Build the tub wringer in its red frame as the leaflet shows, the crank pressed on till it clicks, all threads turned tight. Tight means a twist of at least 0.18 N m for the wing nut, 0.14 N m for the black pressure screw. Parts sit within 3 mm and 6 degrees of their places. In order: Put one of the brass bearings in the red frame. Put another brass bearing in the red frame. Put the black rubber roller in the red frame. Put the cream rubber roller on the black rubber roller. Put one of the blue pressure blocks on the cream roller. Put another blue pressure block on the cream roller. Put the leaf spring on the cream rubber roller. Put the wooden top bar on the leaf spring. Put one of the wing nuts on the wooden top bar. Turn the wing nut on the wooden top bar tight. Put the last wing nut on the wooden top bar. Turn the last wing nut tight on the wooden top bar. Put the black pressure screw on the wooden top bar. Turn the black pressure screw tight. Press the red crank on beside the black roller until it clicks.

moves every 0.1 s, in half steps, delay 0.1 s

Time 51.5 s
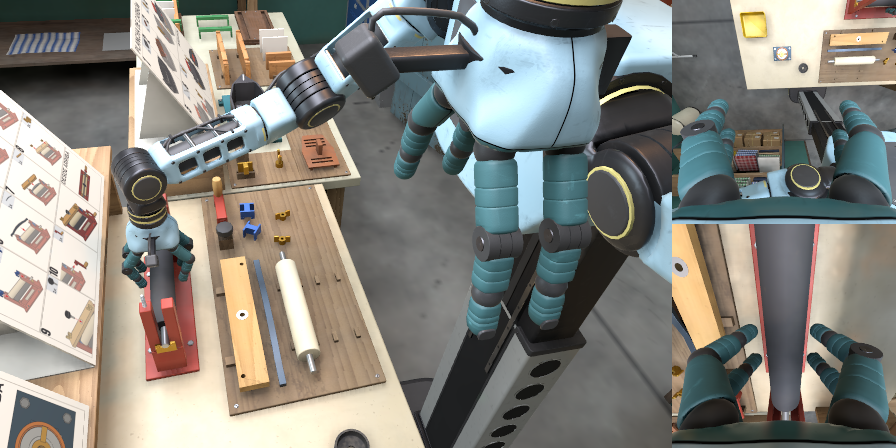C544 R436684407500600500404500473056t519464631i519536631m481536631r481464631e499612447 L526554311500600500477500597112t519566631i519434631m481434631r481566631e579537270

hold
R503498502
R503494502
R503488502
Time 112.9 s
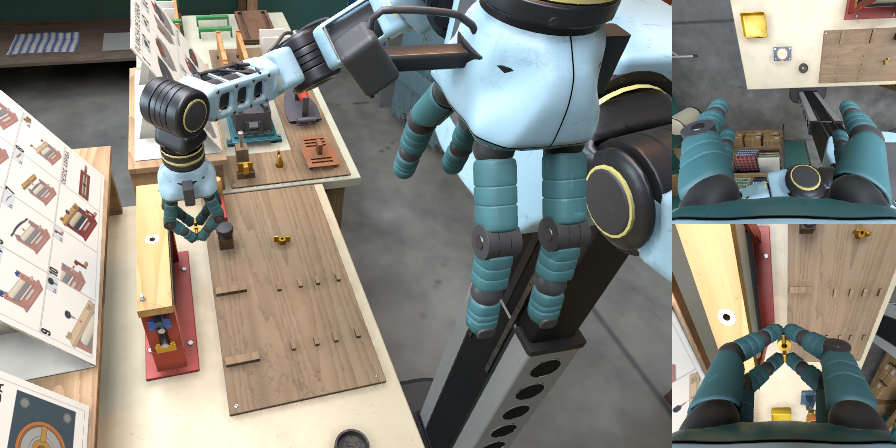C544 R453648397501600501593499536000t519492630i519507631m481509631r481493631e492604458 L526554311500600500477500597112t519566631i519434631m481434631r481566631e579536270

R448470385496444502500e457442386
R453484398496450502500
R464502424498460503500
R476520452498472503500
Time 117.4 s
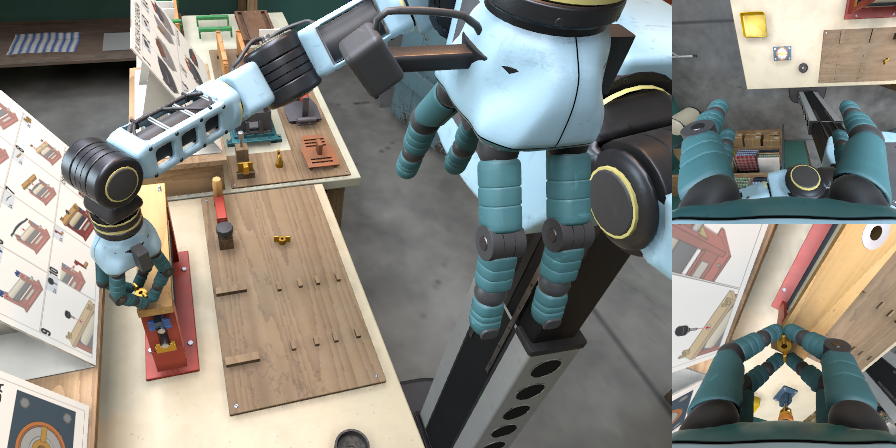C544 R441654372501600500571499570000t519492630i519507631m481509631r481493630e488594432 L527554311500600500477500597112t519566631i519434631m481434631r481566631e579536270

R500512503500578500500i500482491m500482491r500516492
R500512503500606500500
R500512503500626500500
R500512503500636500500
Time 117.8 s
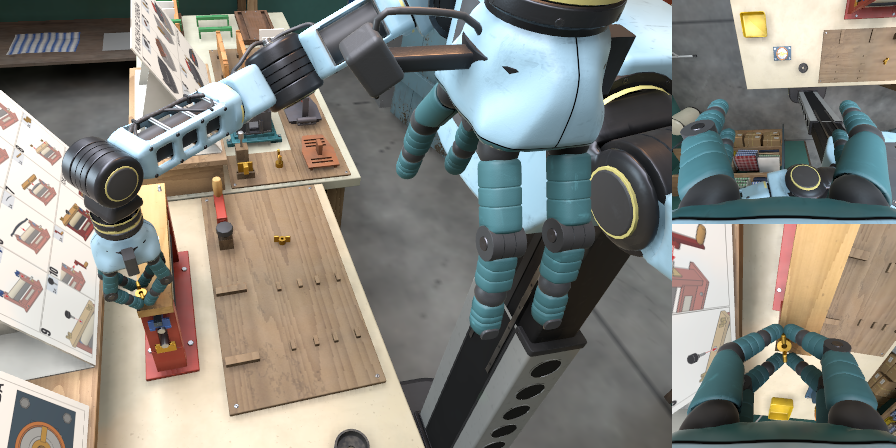C544 R441654372500600500596500528000t519492630i519507631m481509631r481493630e489596431 L527554311500600500477500597112t519566631i519434631m481434631r481566631e579536270

R500510503500640500500
R500510503500640500500
R500510503500640500500
R500510503500642500500
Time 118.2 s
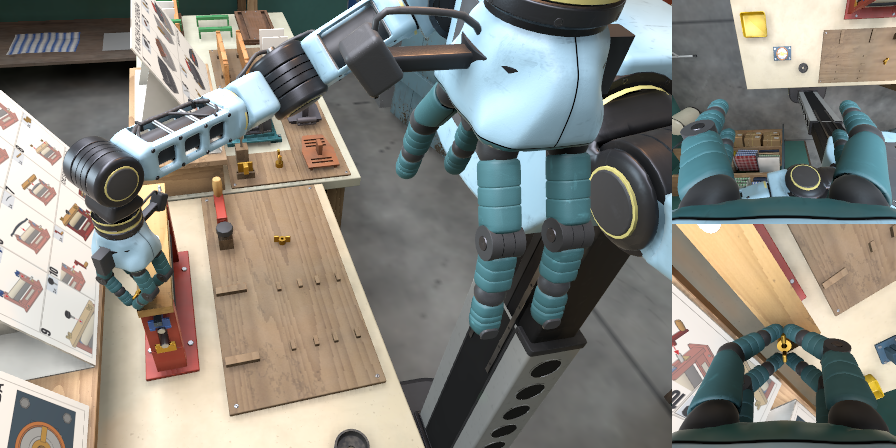C544 R441654372500600500590500457000t519492630i519507631m481509631r481493630e491598430 L527554311500600500477500597112t519566631i519434631m481434631r481566631e579536270

R500510503500642500500
R500510503500642500500
R502510504500640500500
R502510504500640500500
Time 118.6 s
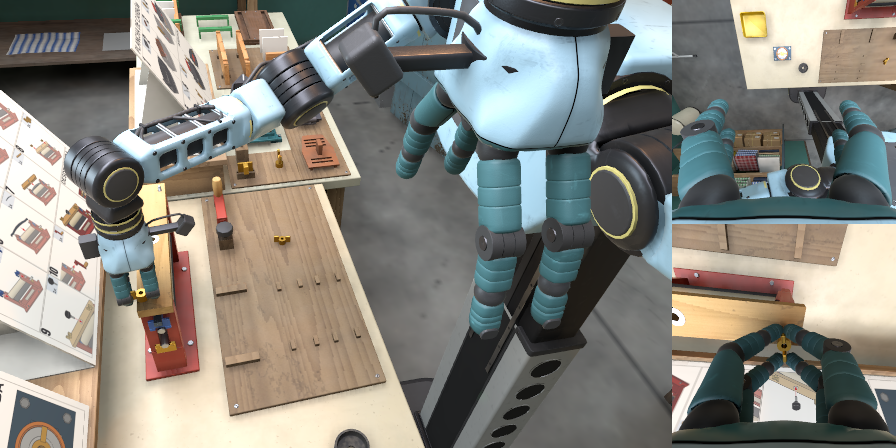C544 R441654372500600500527500404000t519492631i519507631m481509631r481493630e493600428 L527554311500600500477500597112t519566631i519434631m481434631r481566631e579536270

R502510504500642500500
R503510502500642500500
R500510503500642500500
R502508501500640500500
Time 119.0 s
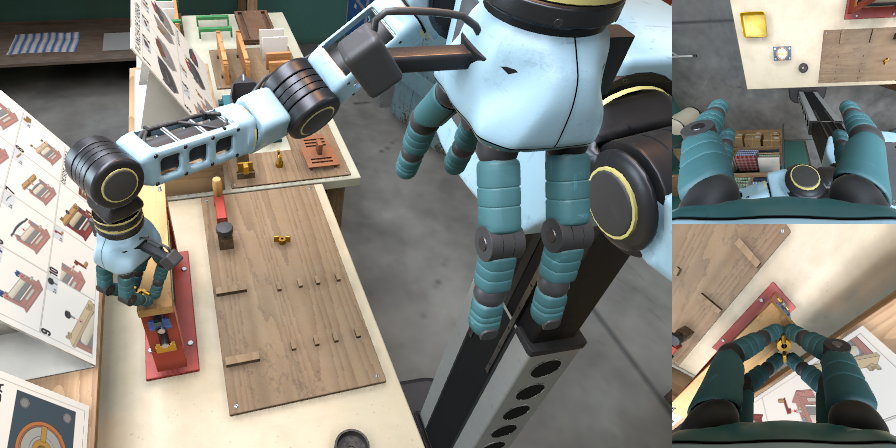C544 R441654372500600500446500416000t519492631i519507631m481509631r481493630e496603426 L527554311500600500477500597112t519566631i519434631m481434631r481566631e579536270

R502508501500640500500
R502508501500640500500
R502508501500642500500
R502508501500642500500e513504485
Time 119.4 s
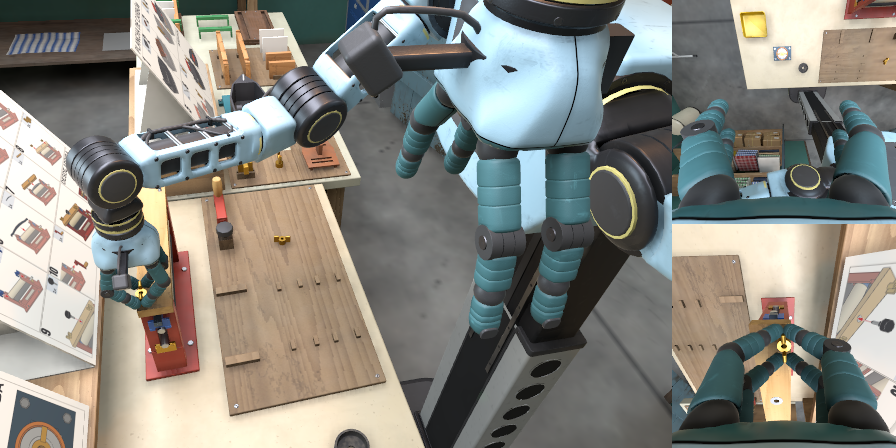C544 R441654372500600500401500484000t519492631i519507631m481509631r481493630e499604422 L527554311500600500477500597112t519566631i519434631m481434631r481566631e579536270

R502508501500642500500
R502508501500642500500
R502508501500640500500e508502489
R502508501500640500500e502502497
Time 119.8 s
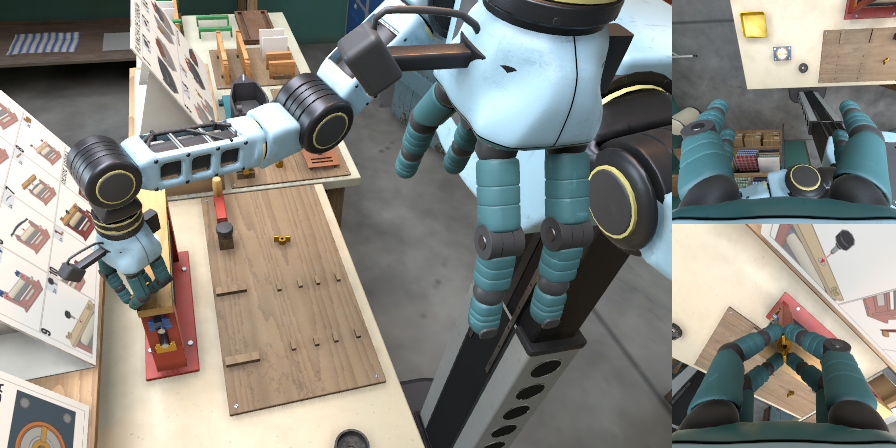C544 R441654372500600500423500564000t519492631i519507631m481509631r481493630e501605420 L527554311500600500477500597112t519566631i519434631m481434631r481566631e579536270

R502508501500640500500e501500498
R502508501500642500500e500500500
R502506501500642500500e504500495
R500506503500642500500
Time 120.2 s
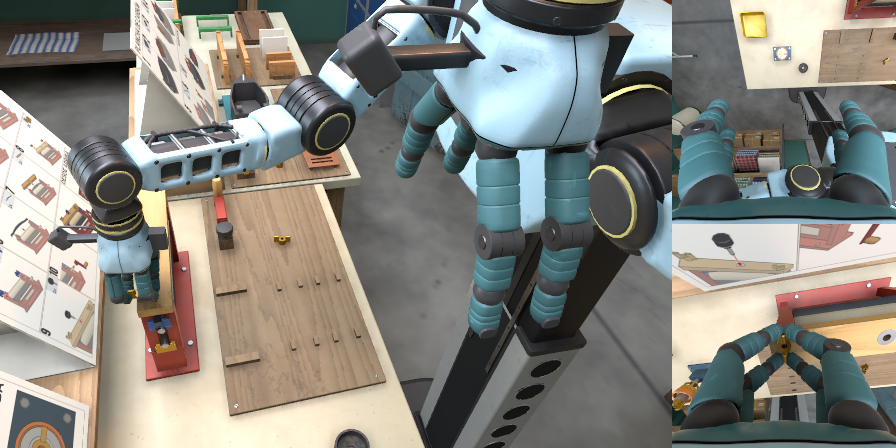C544 R441655372500600500508500600000t519492631i519507631m481509631r481493630e502605419 L527554311500600500477500597112t519566631i519434631m481434631r481566631e579536270

R500506503500634500500
R502506501500594500500
hold
R502506501500516500500
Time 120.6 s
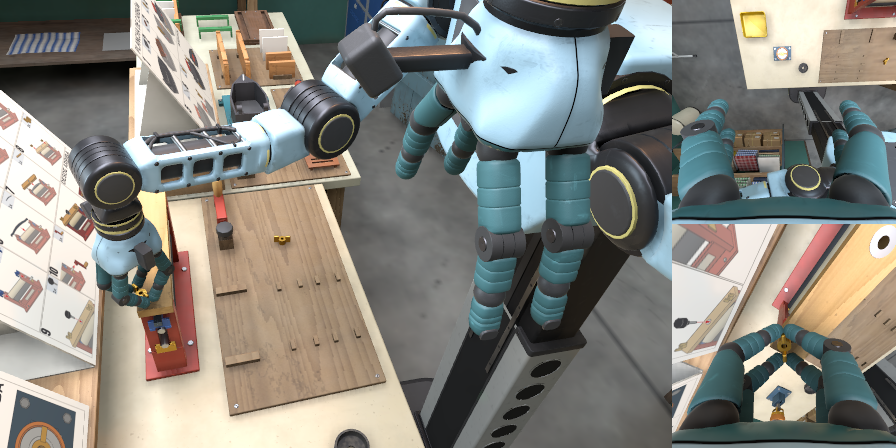C544 R441655372500600500568500574000t519492631i519507631m481509631r481493630e503605417 L527554311500600500477500597112t519566631i519434631m481434631r481566631e579536270

hold
hold
Rt500508497i501487494m501486494r501512495
R500506503500498500500t500503499i500496498m500495498r500504498
R500506503500492500500t500499500i500501500m500501500r500499500
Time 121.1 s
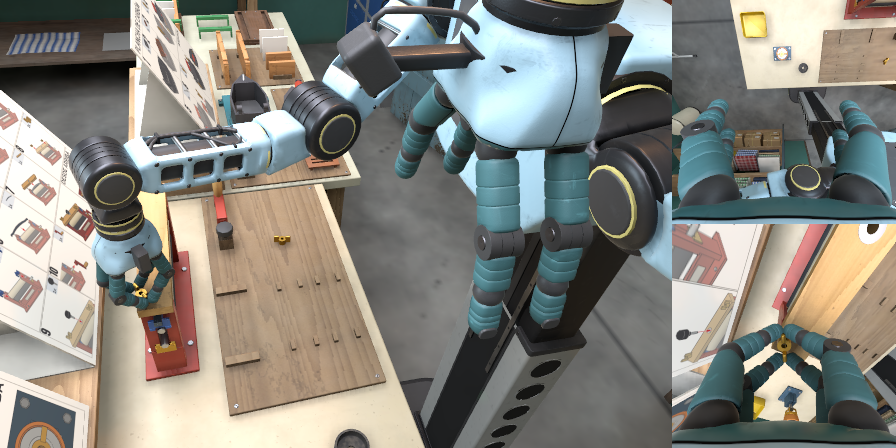C544 R441655372499600500572500569000t519492631i519507631m481509631r481493631e503605416 L527554311500600500477500597112t519566631i519434631m481434631r481566631e579536270

R500506503500486500500t500497500i500503500m500503500r500497500
R500506503498468499500t500495500i500505500m500505500r500495500
R500502503498448499500t500487500i500513500m500513500r500487500
R502498504500414500500t500490500i500513499m500510500r500487500
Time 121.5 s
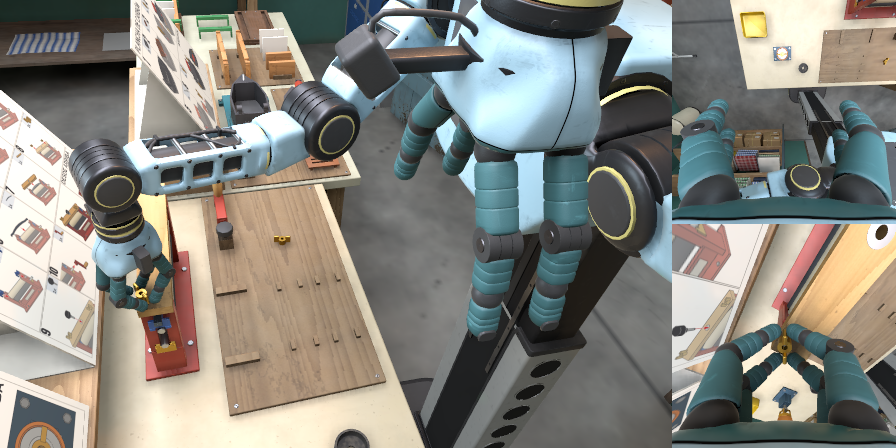C544 R441656372500600500563500578008t519488631i519512631m481512631r481489631e503605417 L526554311500600500477500597112t519566631i519434631m481434631r481566631e579536270

R503498502500386500500i500511499m500507500r500491500
R502498504500366500500i500504500
R502498504498360499500i500499500
R502500504498358499500e479494525
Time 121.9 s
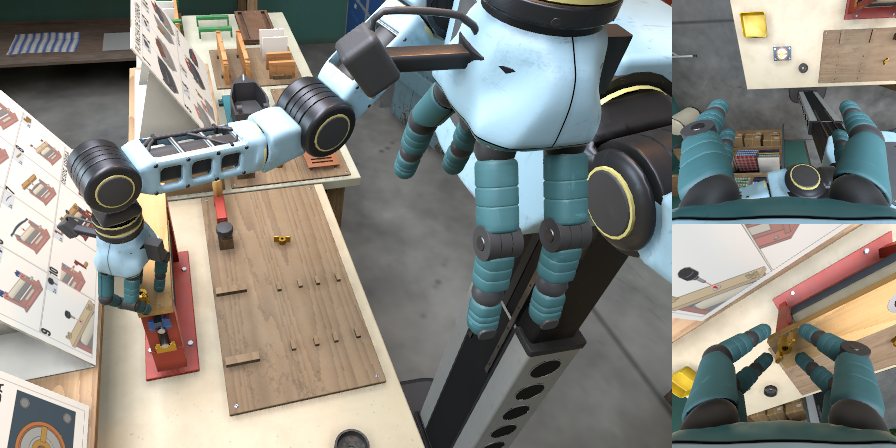C544 R441655372500600500500500600028t519479631i519523631m481521631r481479631e501605420 L527554311500600500477500597112t519566631i519434631m481434631r481566631e579536270

R502498504498358499500
R502500504500358500500
R502498504498358499500
R500498503498358499500
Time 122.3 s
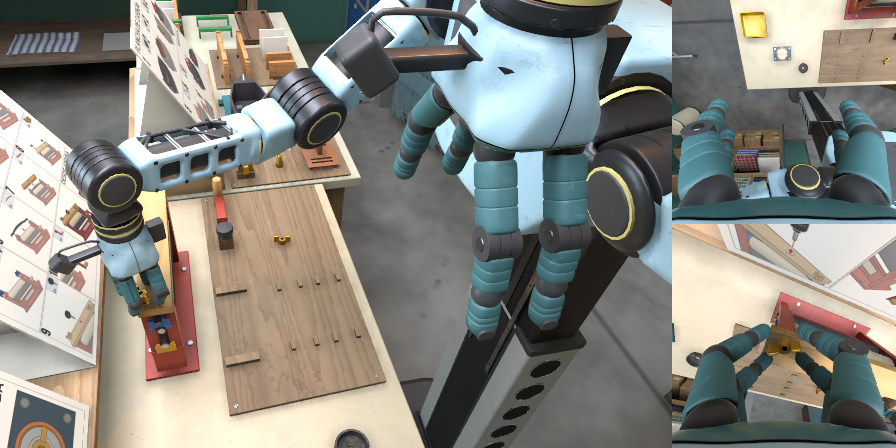C544 R441656372500600501424499565026t519479631i519521631m481521631r481479631e498604424 L526554311500600500477500597112t519566631i519434631m481434631r481566631e579536270

R500498503498358499500
R502500504498358499500
R502498504500358500500
R502498504500358500500
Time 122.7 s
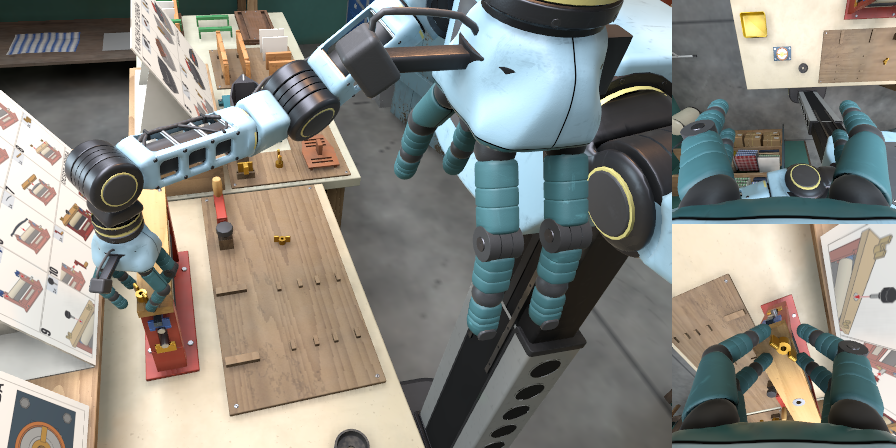C544 R441655372500600500401500484026t519479631i519521631m481521631r481479631e495602427 L526554311500600500477500597112t519566631i519434631m481434631r481566631e579536270

R502498504500358500500
R500498503498358499500
R500500503498358499500
R503500502501358498500
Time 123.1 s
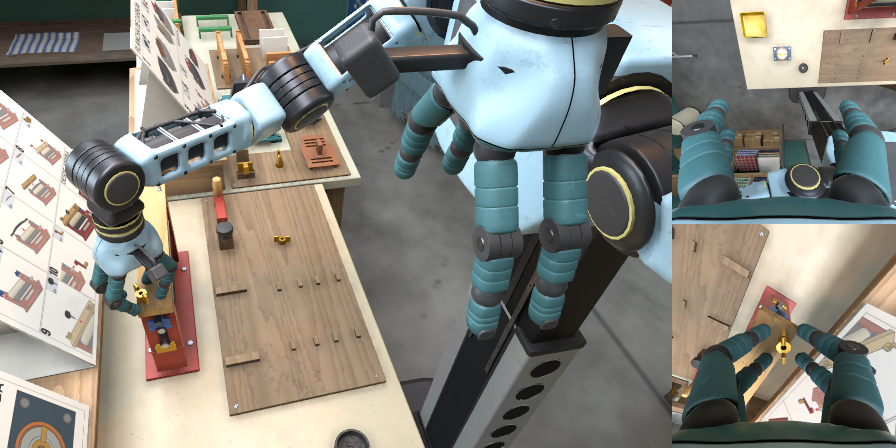C544 R441655372500600500449500414026t519479631i519521631m481521631r481479631e493600429 L526554311500600500477500597112t519566631i519434631m481434631r481566631e579536270

R503498502500358500500
R503498502500358500500
R500498503500358500500
R502498504500358500500e482480507
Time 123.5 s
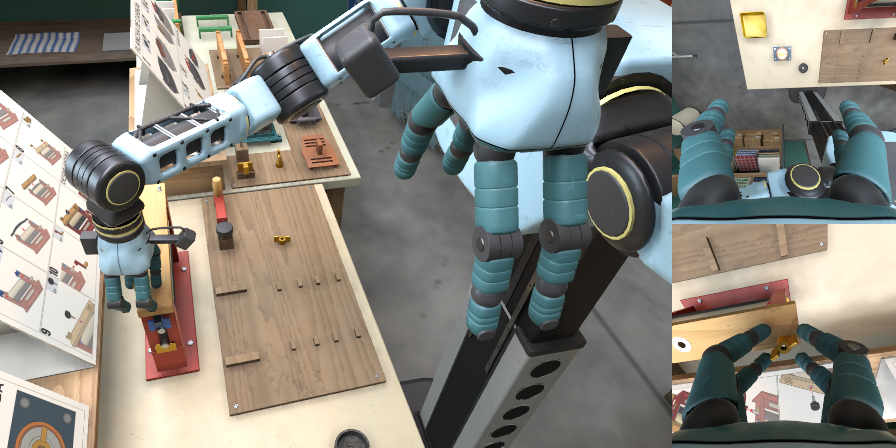C544 R441655372500600500532500405026t519479631i519521631m481521631r481479631e491598431 L526554311500600500477500597112t519566631i519434631m481434631r481566631e579536270

R502500504500358500500
R502498501500358500500
R502498504501358498500
R500498503500358500500
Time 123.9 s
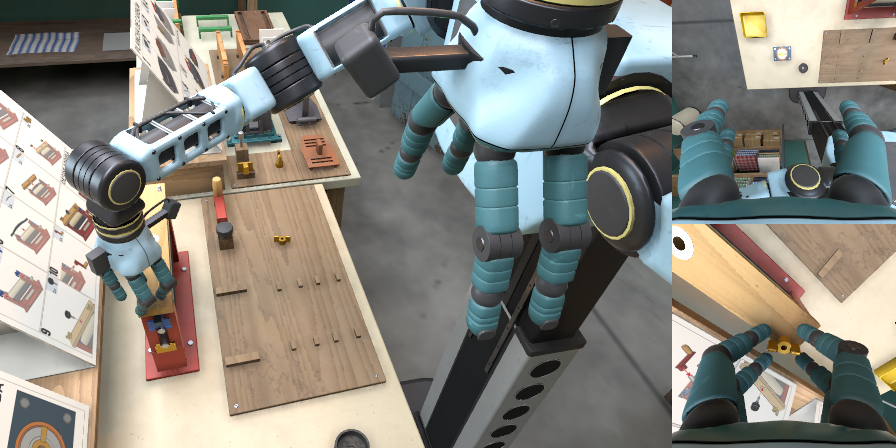C544 R441656372499600500593501463026t519479631i519521631m481521631r481479631e488595433 L526554311500600500477500597112t519566631i519434631m481434631r481566631e579537270

R502498504500356500500
R503498502500356500500
R503498502500366500500
R502500504500406500500
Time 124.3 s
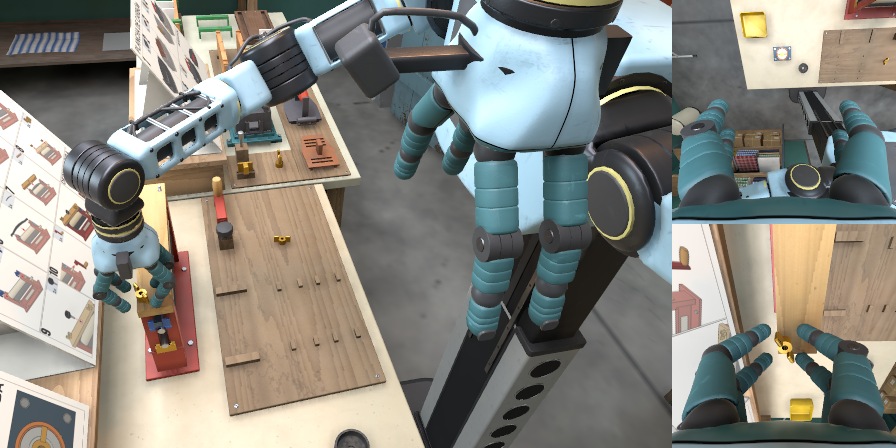C544 R441655372500600500588500547026t519479631i519521631m481521631r481479631e487593433 L526554311500600500477500597112t519566631i519434631m481434631r481566631e579537270

hold
hold
hold
R502498501
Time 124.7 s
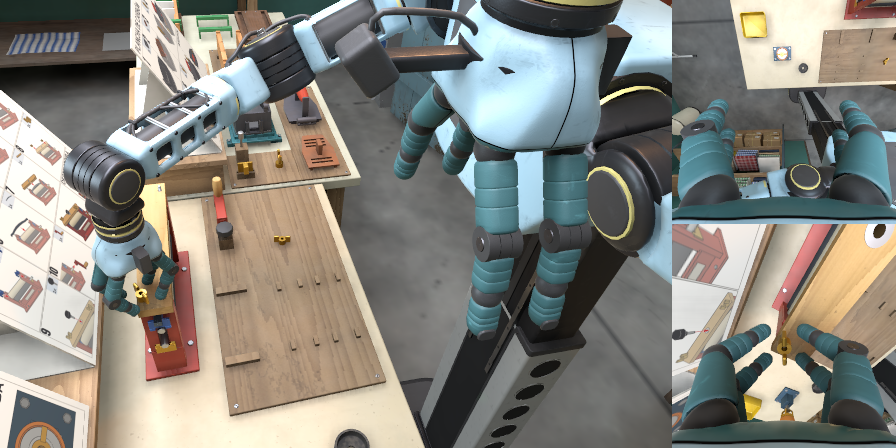C544 R441656372500600500570500572026t519479631i519521631m481521631r481479631e487593434 L526554311500600500477500597112t519566631i519434631m481434631r481566631e579537270

hold
hold
R503498502500498500500t500504500i500496500m500495500r500505500
hold
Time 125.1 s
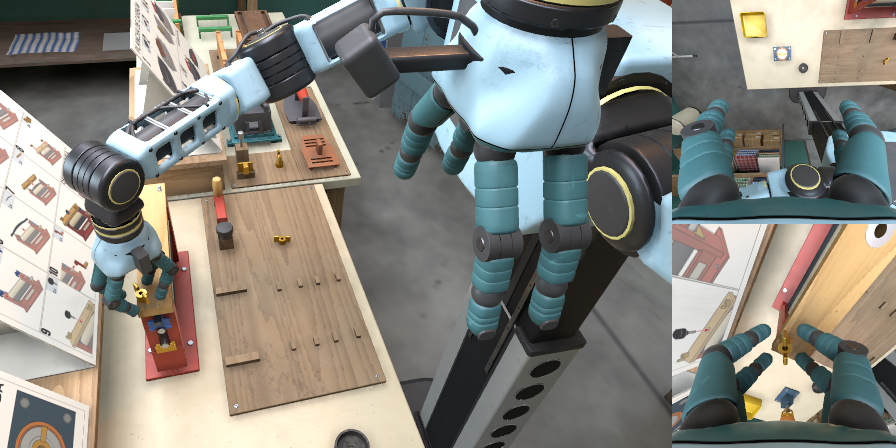C544 R441655372500600500570500572025t519480631i519521631m481520631r481479631e487593433 L526554311500600500477500597112t519566631i519434631m481434631r481566631e579537270

Rt500504500i500496500
R502500504500502500500t500504500i500496500m500495500r500505500
R502500504500508500500t500504500i500496500m500495500r500504500
R502500504498516499500t500504500i500496500r500504500
